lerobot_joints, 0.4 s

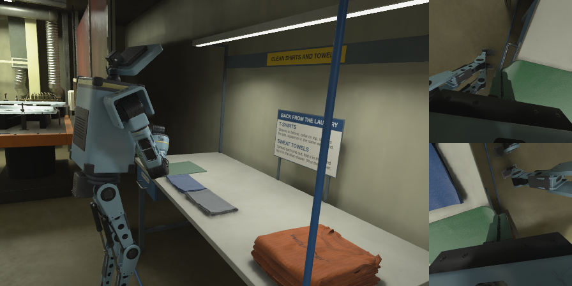R joints 30 4 -55 115 -145 115 171, 247 36 903, -9 20 -98, -98 14 12, 3. L joints 23 57 -32 127 -116 102 -48, 278 302 907, -12 -5 -99, 98 -14 -12, 2. Torso joints 519. Base. Camera -528 -1572 1404, 60 77 -20, 79 -61 6
{"right_j1.pos": 29.9, "right_j2.pos": 3.7, "right_j3.pos": -55.1, "right_j4.pos": 115.5, "right_j5.pos": -144.7, "right_j6.pos": 114.8, "right_j7.pos": 170.6, "right_grip.pos": 3, "left_j1.pos": 23.1, "left_j2.pos": 57.0, "left_j3.pos": -32.0, "left_j4.pos": 127.1, "left_j5.pos": -115.5, "left_j6.pos": 102.0, "left_j7.pos": -48.2, "left_grip.pos": 2, "t1.pos": 518.7, "forward.pos": 0.0, "left.pos": 0.0, "turn_left.pos": 0.0}

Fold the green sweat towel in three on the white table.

{"right_j1.pos": 39.0, "right_j2.pos": 4.3, "right_j3.pos": -51.6, "right_j4.pos": 107.0, "right_j5.pos": -134.7, "right_j6.pos": 113.0, "right_j7.pos": 168.7, "right_grip.pos": 5, "left_j1.pos": 42.4, "left_j2.pos": 54.4, "left_j3.pos": -45.6, "left_j4.pos": 115.4, "left_j5.pos": -108.8, "left_j6.pos": 103.0, "left_j7.pos": -48.6, "left_grip.pos": 0, "t1.pos": 519.0, "forward.pos": 0.0, "left.pos": 0.1, "turn_left.pos": 0.0}
